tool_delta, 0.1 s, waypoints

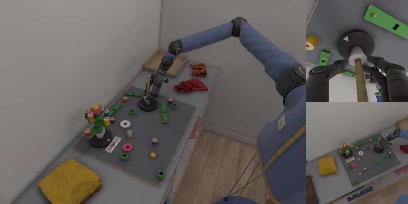R 4 900 1115, -43 86 -27, 33 -12 -93, 43, tips 0 -34 177, 15 37 179, -15 26 177. Base. Camera 987, 3 65 76, 100 -4 0

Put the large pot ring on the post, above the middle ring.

R502499502501500500486t500507499i500488498m500500500 B500500500
